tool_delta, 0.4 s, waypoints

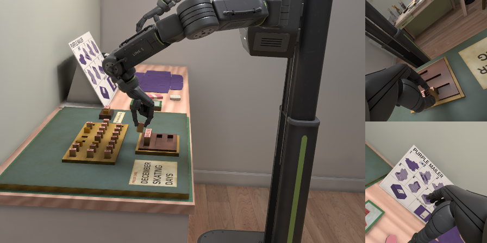R -126 243 2006, 0 100 0, -100 0 0, 81, tips 13 -10 103, 18 89 104, 3 90 105, -11 90 102, -24 88 86. L -103 442 1363, -11 99 -4, -95 -12 -29, 6, tips 13 -27 104, 13 -53 105, 5 -38 53, -9 -35 47, -18 -34 43. Base. Camera 1343, 2 30 95, 100 -6 0

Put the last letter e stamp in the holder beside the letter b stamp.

R500500500500500500500 L507481516514498535494t502489497i501510497m500500500r500500500l501501500 B500500500
